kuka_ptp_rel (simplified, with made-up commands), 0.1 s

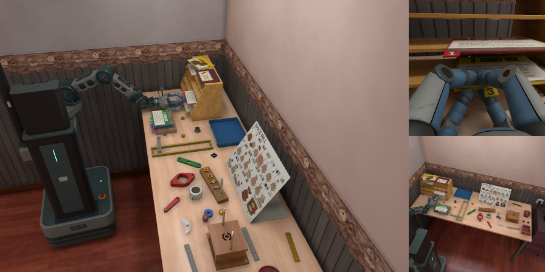R joints 36 69 58 84 -4 -52 131, 28 -786 56, -21 -98 0, -70 15 -70, 7, tips 0 -13 157, 12 0 157, 0 14 157, -15 0 159. Torso joints 442. Base. Camera -1759 -379 1184, 76 -23 -61, -29 -96 1

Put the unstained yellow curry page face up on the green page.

PTP_REL {A1 -0.87, A2 1.29, A3 -0.99, A4 1.81, A5 -0.79, A6 -0.77, A7 -0.68}
GRIP(0.0)
SET_base({forward 0.0, left 0.0, turn_left -0.05})
